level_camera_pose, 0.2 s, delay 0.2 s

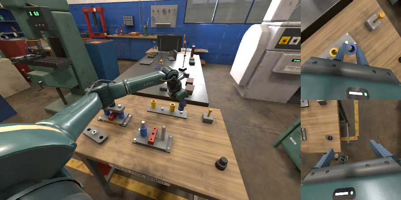R 437 245 106, 6 90 43, 99 0 -14, 110. L 178 378 512, 44 88 18, 36 0 -93, 32. Base. Camera 488, 0 57 82, 100 0 0
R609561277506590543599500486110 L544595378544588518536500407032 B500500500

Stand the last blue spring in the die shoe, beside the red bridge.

R609561276 L532583360543588520542500409023
